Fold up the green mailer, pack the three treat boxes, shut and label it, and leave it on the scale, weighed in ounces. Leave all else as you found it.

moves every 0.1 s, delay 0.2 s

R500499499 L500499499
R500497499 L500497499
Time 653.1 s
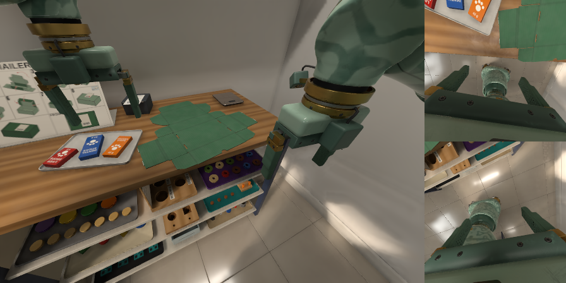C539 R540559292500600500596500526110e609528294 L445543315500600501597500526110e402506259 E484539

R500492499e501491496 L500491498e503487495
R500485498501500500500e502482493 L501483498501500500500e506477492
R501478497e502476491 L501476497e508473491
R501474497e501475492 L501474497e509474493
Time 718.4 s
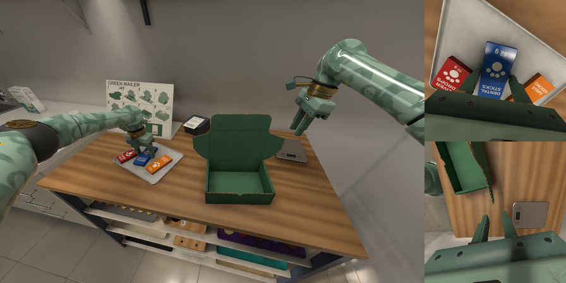C539 R575576346487599500504500600027e601540278 L422627372500600500597500476063e404551305 E511539

hold
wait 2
L501482498
L504467496
L514467488500499500500
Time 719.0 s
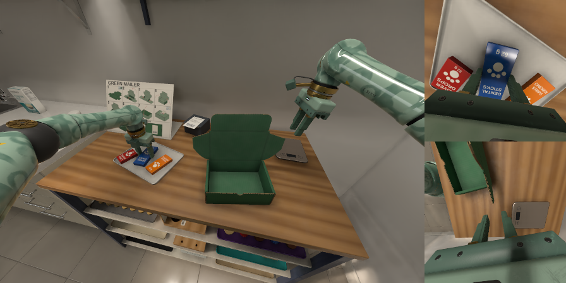C539 R575576346487599500504500600027e601540278 L422627372500600500597500476054e404551305 E511539

L527476479500498500500
L536483472500497500500e491482494
L541488468499496500500e496482496
L543490466499496500500
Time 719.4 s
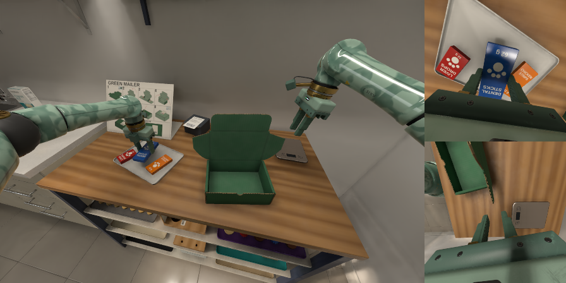C539 R575576346487599500504500600027e601540278 L428615367500600501597500477054e399544302 E511539

L543490465499496500500
L543490466499496500500
L544491466499496499500
L544491466500497499500
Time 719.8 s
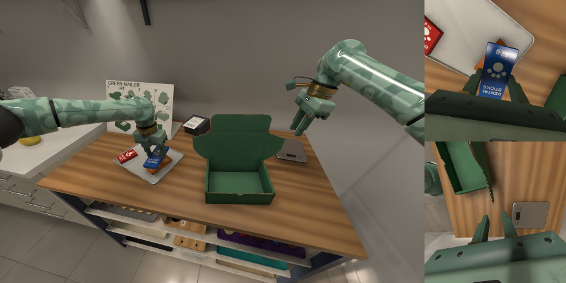C539 R575576346487599500504500600027e600540278 L446611353500600500599500483054e398538301 E511539

L543490466500497500500
L544490468500496500500
L545492470499496500500
L547494476499497500500
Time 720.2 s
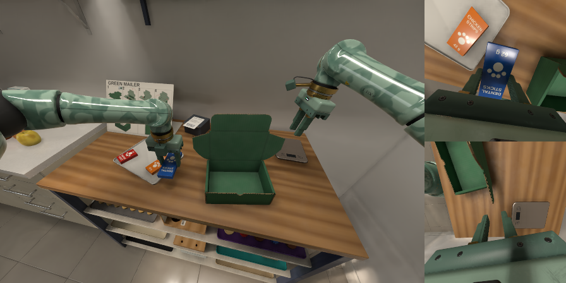C539 R575576346487599500504500600027e601540278 L464607338500600500599500488054e404533303 E511539

L550496484500498499500
L552498494
L554500500500499499500
L555501502
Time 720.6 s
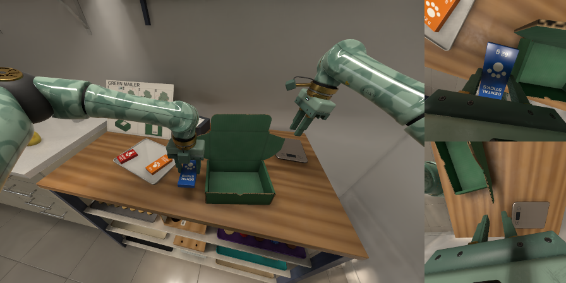C539 R575576346487599500504500600027e600540278 L484604327500600500600500493054e418528309 E511539

L555501503
L555501503501499499500
L554501503
L549501503
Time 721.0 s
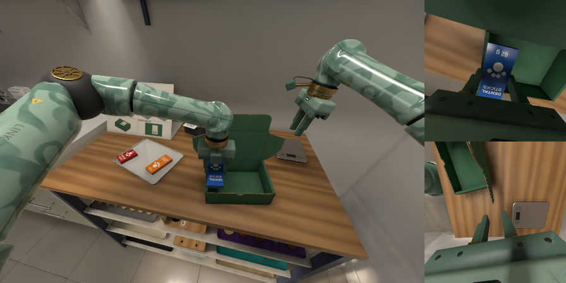C539 R575576346487599500504500600027e600540278 L508605328500600499600500494054e441529312 E511539

L541501503
L528500502501499500500
L516500501
L508500501
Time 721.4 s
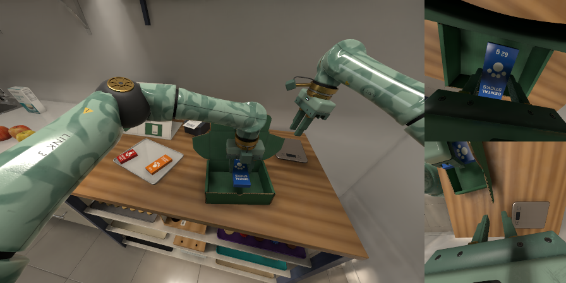C539 R575576346487599500504500600027e600540278 L529606329500600499600500495054e461533310 E511539

L504499501
hold
hold
hold
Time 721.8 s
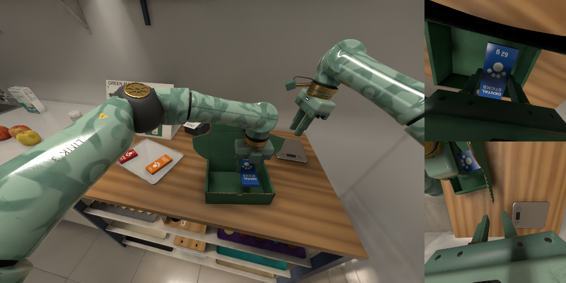C539 R575576346487599500504500600027e600540278 L534606329500600500600500496054e467535309 E511539

hold
L500520500
L500540500
L500544500e505524500
L500537501500501499500
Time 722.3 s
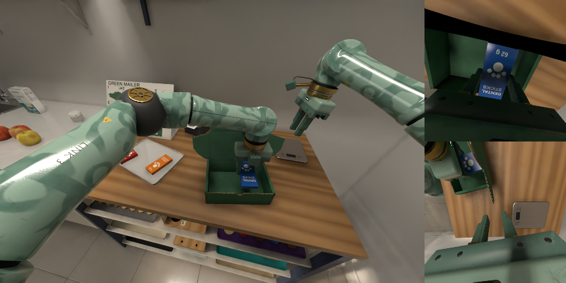C539 R575576346487599500504500600027e601540278 L534612329499600500600501496054e467537309 E511539

L500526501
L499516501501500500510
L499507501501500500509
L500502500
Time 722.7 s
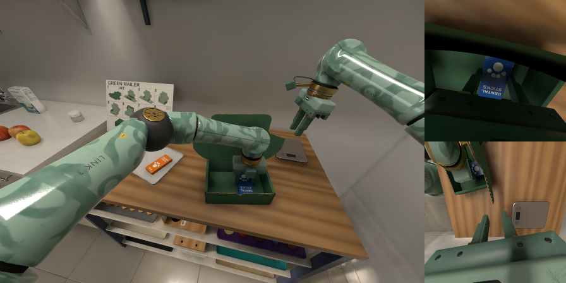C539 R575576346487599500504500600027e600540278 L534626330500600499600500495057e469546308 E511539

hold
hold
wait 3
L500477498
L500455496
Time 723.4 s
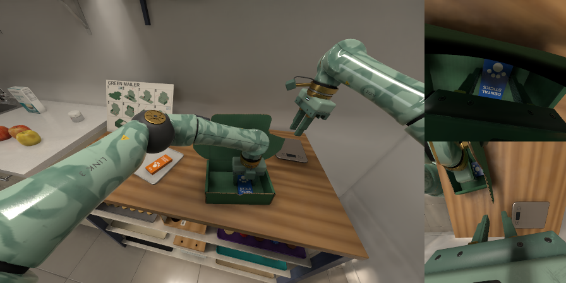C539 R575576346487599500504500600027e600540278 L534627330500600500600500495063e469548308 E511539

L497448496
L491454496
L476470497499504500500
L459486498499508501500
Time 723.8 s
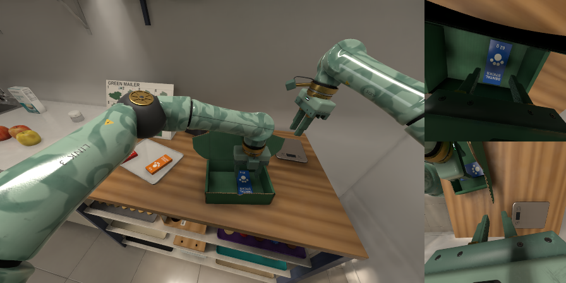C539 R575576346486599500504500600027e600540278 L533610329501600501600499495063e467538309 E511539

L449495499499510501500e452488506
L446498499500510500500e449492504
L446499499500510500500
L446499499499510501497
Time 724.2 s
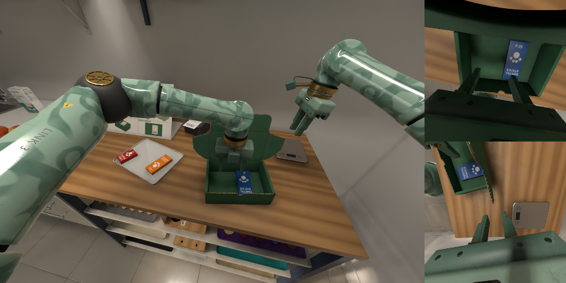C539 R575576346486599500504500600027e601540278 L516604328501600500599500483063e451531312 E511539

L445499499499510501500
L446499499499510501500
L447500502499510501500
L449502507500510501500
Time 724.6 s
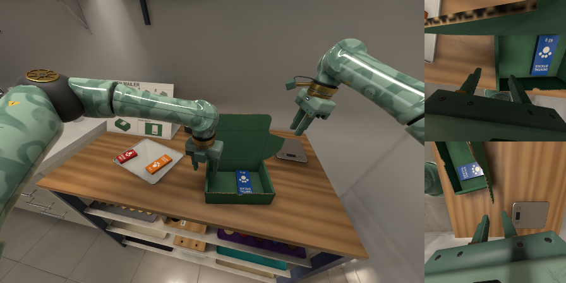C539 R575576346486599500504500600027e601540278 L493604328501600500595499469060e428530311 E511539

L452505515500509501500
L454507522499509501500
L457509528499509500500
L458510531500509500500
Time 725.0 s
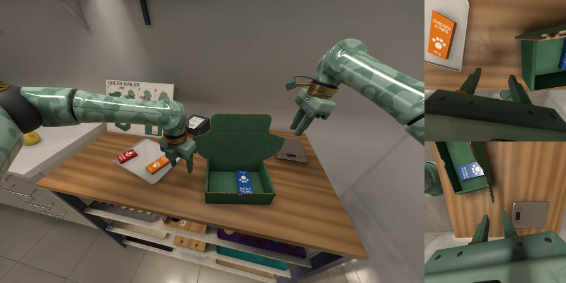C539 R575576346486599500504500600027e601540278 L472605334500600500589500455060e409533306 E511539

L459509532501509501500
L460509531501509501500
L464508528500509500500
L470506524500507500500
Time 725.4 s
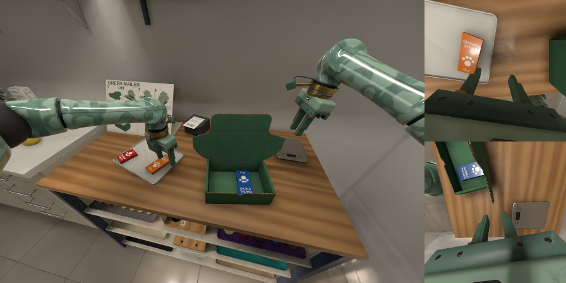C539 R575576346487599500504500600027e601540278 L454609347500600500582499443060e400539302 E511539

L479504517501504501500
L488503509501503501500
L494501505
L497500503
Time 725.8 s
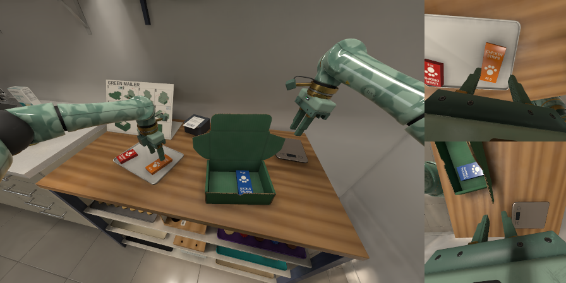C539 R575576346487599500504500600027e601540278 L444612356500600499577499436060e399543302 E511539

hold
hold
L500499499
hold
hold
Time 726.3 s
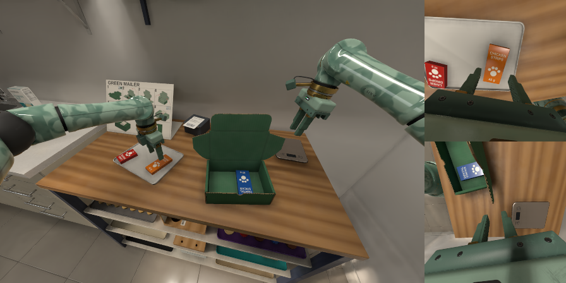C539 R575576346487599500504500600027e601540278 L442612358500600500576500435060e399544302 E511539

hold
hold
L500499499
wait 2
L500519499
L501537498
L501536498
L500523499e503508501
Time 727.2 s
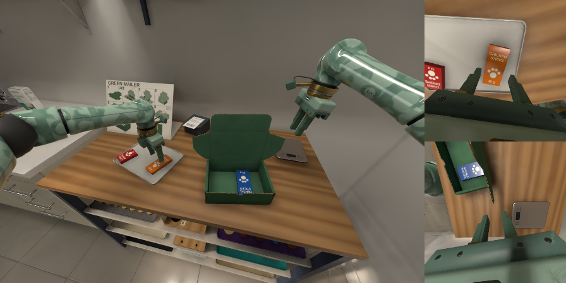C539 R575576346487599500504500600027e600540278 L442618358500600499576500435060e399545302 E511539

R500499499 L500510499
L500503499
L500500500
L500499500500500500479
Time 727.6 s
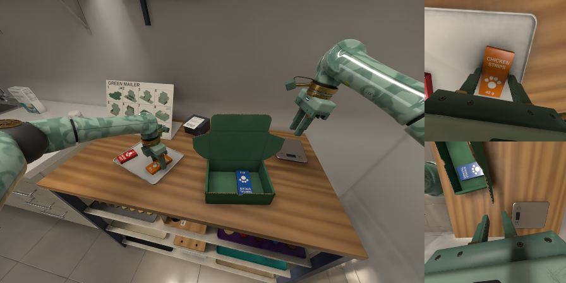C539 R575576346487599500504500600027e600540278 L442627358500600500576500435060e401550303 E511539

hold
hold
hold
hold
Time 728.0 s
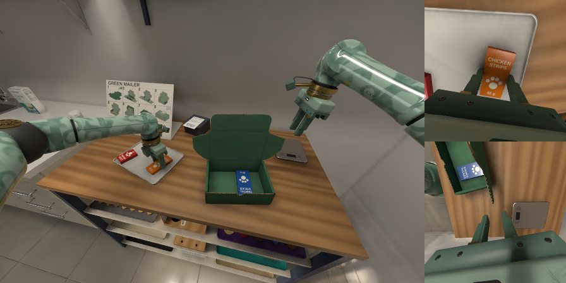C539 R575576346487599500504500600027e600540278 L442627358500600500576500435050e401550303 E511539

hold
L500483499
L503468498500499500500
L511467490500495500500
L521474481500490500500
L531481475500487500500
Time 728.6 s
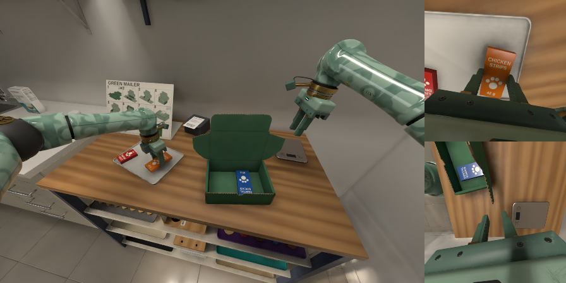C539 R575576346487599500504500600027e601540278 L443620357500600500577500436050e400547302 E511539

L537485470500484500500
L539487468499483500500
L539487468499483500500
L539487468500484500500e517480507
